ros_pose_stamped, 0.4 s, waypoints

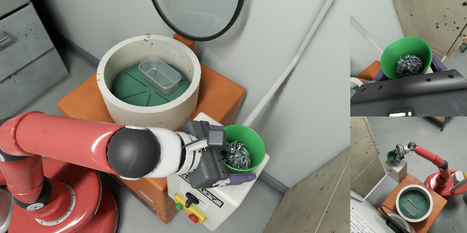R 657 -99 1024, 86 11 -50, 13 -99 0, 86. Camera 509 -278 1474, 6 53 -85, 99 -11 1
pose: {position: {x: 0.6571, y: -0.0989, z: 1.0236}, orientation: {x: -0.866, y: -0.057, z: -0.497, w: 0.031}}
gripper: {position: 0.0855}

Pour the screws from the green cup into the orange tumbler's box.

pose: {position: {x: 0.6373, y: -0.0237, z: 1.0449}, orientation: {x: -0.866, y: -0.120, z: -0.485, w: 0.009}}
gripper: {position: 0.0760}
